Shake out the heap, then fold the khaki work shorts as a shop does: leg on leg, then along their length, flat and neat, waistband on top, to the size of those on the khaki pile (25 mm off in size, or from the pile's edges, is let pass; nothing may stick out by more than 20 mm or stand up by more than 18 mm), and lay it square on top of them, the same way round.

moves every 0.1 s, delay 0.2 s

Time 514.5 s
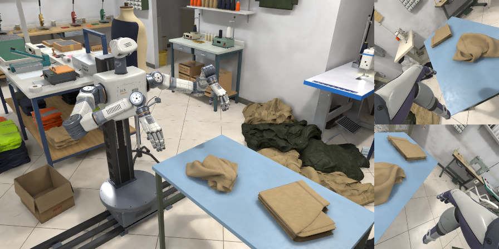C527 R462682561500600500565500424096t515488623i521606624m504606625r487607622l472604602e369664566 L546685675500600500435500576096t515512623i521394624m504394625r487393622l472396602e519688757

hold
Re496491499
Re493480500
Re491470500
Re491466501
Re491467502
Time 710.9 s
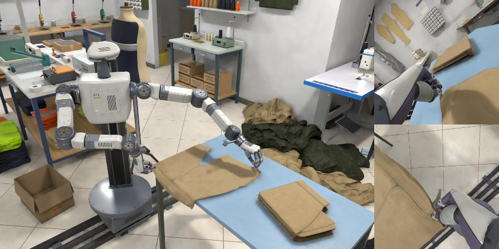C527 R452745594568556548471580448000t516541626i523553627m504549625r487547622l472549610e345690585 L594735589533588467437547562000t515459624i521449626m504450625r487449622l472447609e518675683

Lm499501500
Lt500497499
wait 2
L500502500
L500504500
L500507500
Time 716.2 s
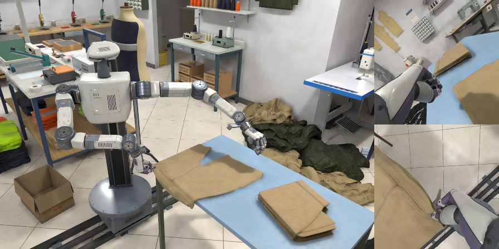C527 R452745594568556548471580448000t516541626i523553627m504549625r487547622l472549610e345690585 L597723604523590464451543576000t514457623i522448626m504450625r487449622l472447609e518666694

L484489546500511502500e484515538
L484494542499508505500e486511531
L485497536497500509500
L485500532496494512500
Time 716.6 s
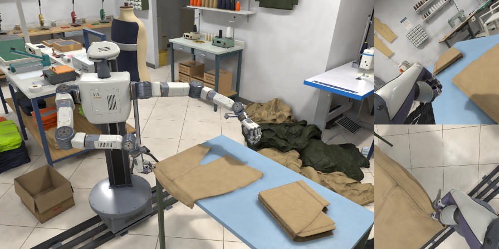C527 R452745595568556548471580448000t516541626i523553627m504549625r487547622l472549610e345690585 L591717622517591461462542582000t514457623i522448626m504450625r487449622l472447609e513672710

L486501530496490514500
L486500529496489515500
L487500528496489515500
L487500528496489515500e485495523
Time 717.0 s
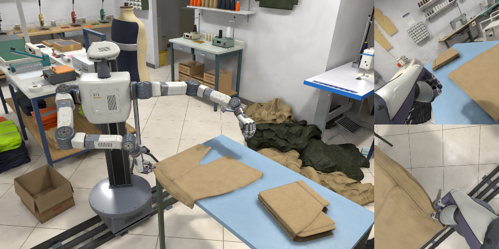C527 R452745594568556548471580448000t516541626i523553627m504549625r487547622l472549610e345690585 L585717635506590458453540579000t514457623i522448626m504450625r487449622l472447609e507672721

L487500527496490514500
L487501527496490514500
L487501526496489514500
L487501525496489515500
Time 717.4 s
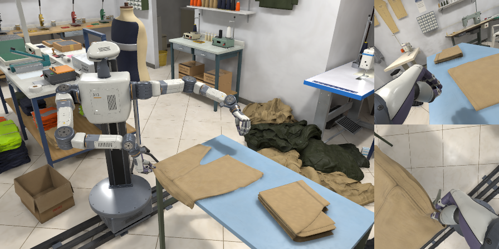C527 R452745594568556548471580448000t516541626i523553627m504549625r487547622l472549610e345690585 L580716646495588453435533569000t514457623i522448626m504450625r487449622l472447609e501670731

L487501524496489515500
L488501523496490514500
L489501523496489514500e488482513
Re500500500 L489501522496489514500e490478510
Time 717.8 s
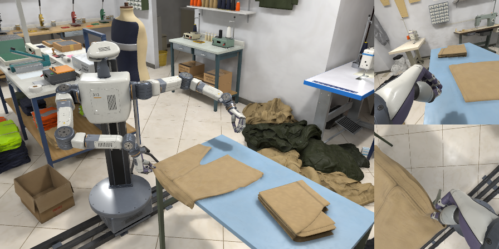C527 R452745594568556548471580448000t516541626i523553627m504549625r487547622l472549610e345690585 L574717655486584447421523557000t514458623i522448626m504450625r487449622l472447609e495666738

L489501521496489515500e491475508
L489501520496490514500e491478507
L490501518496490514500e492478505
L490501517496490514500e495478502
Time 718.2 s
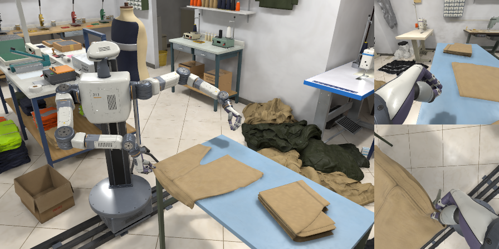C527 R452745595568556548471580448000t516541626i523553627m504549625r487547622l472549610e345690585 L570717663480577440411510544000t514458623i522448626m504450625r487449622l472447609e491658742

L491501516496489515500e495478501
L491501515496489515500e496479500
L492502513496489514500e497479498
L493501511496490513500e498481497
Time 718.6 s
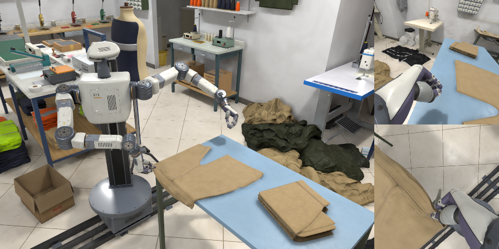C527 R452745595568556548471580448000t516541626i523553627m504549625r487547622l472549610e345690585 L566717669475571434405497532000t514458623i522448626m504450625r487449622l472447609e488650743

L494501509497491512500e500482495
L495501507497493510500e501485495
L497501505498495508500e503488494
L498501503499496505500e502492496
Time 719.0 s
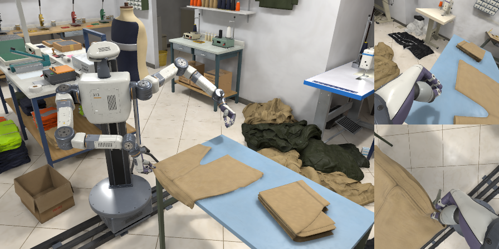C527 R452745595568556548471580448000t516541626i523553627m504549625r487547622l472549610e345690585 L563717673473562426404481519000t514458623i522448626m504450625r487449622l472447609e487642742

hold
L500500500500499501500
hold
hold
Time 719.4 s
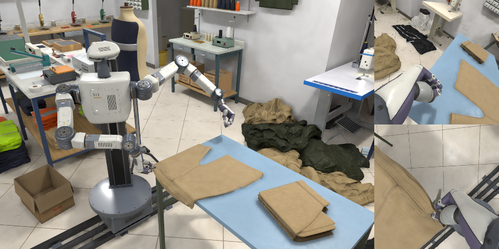C527 R452745594568556548471580448000t516541626i523553627m504549625r487547622l472549610e345690585 L562717675473558423405472513000t514458623i522448626m504450625r487449622l472447609e488639741

L500500500
L499500500 B500501500
R499500499 L498500499 B499502500
R498500498 L498500498 B498502500
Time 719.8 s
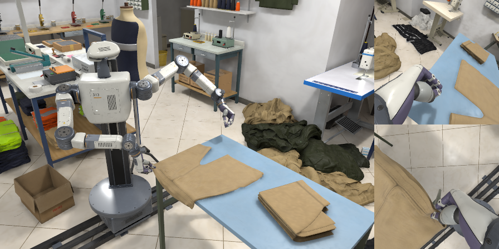C527 R452745594568556548471580448000t516541626i523553627m504549625r487547622l472549610e345690585 L562717675473557423405472513000t514458623i522448626m504450625r487449622l472447609e488639741

R496500497 L497500498 B498503500
R495500496 L495499497 B498505500
R495501495 L494500495 B497506500
R494500495 L494501494 B495507500
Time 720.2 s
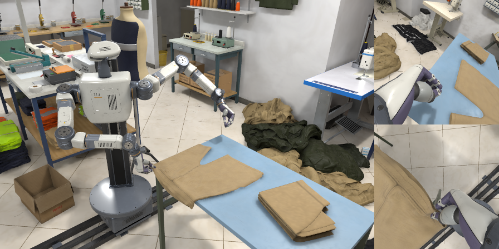C527 R452745595568556548471580448000t516541626i523553627m504549625r487547622l472549610e345690585 L562717675473557423405472513000t514458623i522448626m504450625r487449622l472447609e489638742

R493499495 L493500494 B495507500
R491499493 L491500493 B495509500
R491501492 L491500492 B495509500
R490501491 L490501491 B493510500
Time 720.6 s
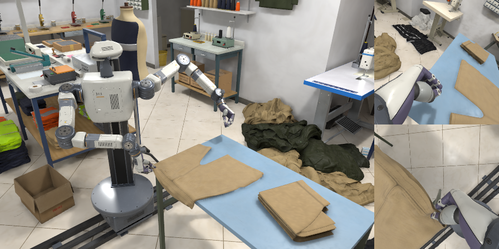C527 R452744595568556548471580448000t516541626i523553627m504549625r487547622l472549610e345690587 L562717675473557423405472513000t514458623i522448626m504450625r487449622l472447609e490638744

R489500492 L489500492 B493511500
R488499491 L488499491 B493512500
R488501489 L488500489 B492513500
R488501489 L487500488 B492513500
